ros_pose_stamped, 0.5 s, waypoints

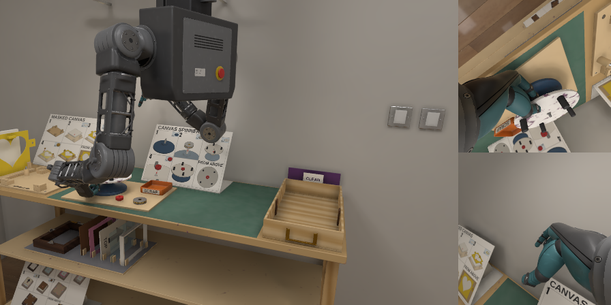R 513 -245 385, 52 6 -85, 50 -83 25, 48, tips 15 3 124, 15 90 125, 6 44 74, -10 40 66. L 414 97 76, 33 -94 5, -3 5 100, 0, tips 15 -40 124, 24 -54 126, 7 -54 125, -10 -40 63. Base. Camera -767 862 533, 55 -81 -23, -82 -57 5
right_pose: {position: {x: 0.5133, y: -0.2451, z: 0.3850}, orientation: {x: 0.919, y: 0.289, z: 0.265, w: 0.053}}
right_gripper: {position: 0.0482}
right_thumb: {thumb_x: 0.0153, thumb_y: 0.0035, thumb_z: 0.1242}
right_index: {index_x: 0.0148, index_y: 0.0899, index_z: 0.1254}
right_middle: {middle_x: 0.0059, middle_y: 0.0436, middle_z: 0.0738}
right_ring: {ring_x: -0.0101, ring_y: 0.0402, ring_z: 0.0661}
left_pose: {position: {x: 0.4136, y: 0.0971, z: 0.0757}, orientation: {x: 0.679, y: 0.114, z: 0.126, w: 0.715}}
left_gripper: {position: 0.0000}
left_thumb: {thumb_x: 0.0153, thumb_y: -0.0396, thumb_z: 0.1241}
left_index: {index_x: 0.0238, index_y: -0.0539, index_z: 0.1258}
left_middle: {middle_x: 0.0069, middle_y: -0.0541, middle_z: 0.1246}
left_ring: {ring_x: -0.0100, ring_y: -0.0402, ring_z: 0.0625}
base: {forward: 0.0000, left: 0.0000, turn_left: 0.000}

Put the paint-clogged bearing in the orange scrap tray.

right_pose: {position: {x: 0.4841, y: -0.1808, z: 0.3301}, orientation: {x: 0.920, y: 0.301, z: 0.249, w: 0.021}}
right_thumb: {thumb_x: 0.0151, thumb_y: 0.0035, thumb_z: 0.1248}
right_index: {index_x: 0.0154, index_y: 0.0899, index_z: 0.1257}
right_middle: {middle_x: 0.0059, middle_y: 0.0436, middle_z: 0.0739}
right_ring: {ring_x: -0.0101, ring_y: 0.0402, ring_z: 0.0658}
left_pose: {position: {x: 0.4127, y: 0.0977, z: 0.0941}, orientation: {x: 0.642, y: 0.110, z: 0.130, w: 0.747}}
left_thumb: {thumb_x: 0.0214, thumb_y: -0.0814, thumb_z: 0.0975}
left_index: {index_x: 0.0180, index_y: -0.0304, index_z: 0.1137}
left_middle: {middle_x: 0.0043, middle_y: -0.0346, middle_z: 0.1122}
left_ring: {ring_x: -0.0100, ring_y: -0.0414, ring_z: 0.0567}
